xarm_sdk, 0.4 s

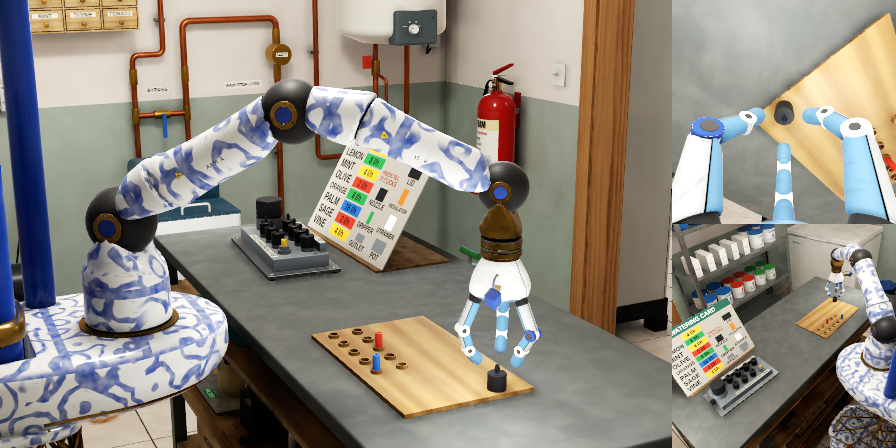R 529 -368 67, 0 1 -100, -35 94 1, 49, tips 0 -33 146, 28 16 146, -28 16 146. Base. Camera -233 -1513 620, 39 89 -25, 91 -41 -2
arm.set_servo_cartesian([528.6, -368.4, 66.8, 179.6, 0.3, -159.4])
arm.set_gripper_position(293)
arm.move_thumb(0.0, -32.6, 146.3)
arm.move_index(28.1, 16.2, 146.4)
arm.move_middle(-28.1, 16.1, 146.4)
base.move(0.0, 0.0, 0.0)

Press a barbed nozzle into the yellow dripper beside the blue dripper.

arm.set_servo_cartesian([528.8, -368.5, 40.9, 179.7, 0.3, -159.5])
arm.set_gripper_position(241)
arm.move_thumb(0.0, -28.6, 146.3)
arm.move_index(24.1, 14.2, 146.4)
arm.move_middle(-24.1, 14.1, 146.3)
